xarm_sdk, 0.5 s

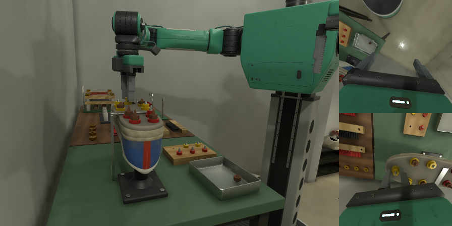R 640 -257 194, 0 0 -100, 10 100 0, 25. L 473 251 296, -1 0 -100, 0 100 0, 110. Camera 1001 299 286, -68 -70 -21, -72 69 4
right.set_servo_cartesian([640.2, -257.2, 194.3, 179.9, 0.2, 174.4])
right.set_gripper_position(194)
left.set_servo_cartesian([473.4, 251.4, 296.0, 179.9, -0.3, 180.0])
left.set_gripper_position(850)

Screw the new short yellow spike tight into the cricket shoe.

right.set_servo_cartesian([640.6, -256.6, 193.8, 179.8, 0.3, 197.5])
right.set_gripper_position(1)
left.set_servo_cartesian([473.4, 251.9, 295.4, 179.9, -0.4, 180.0])
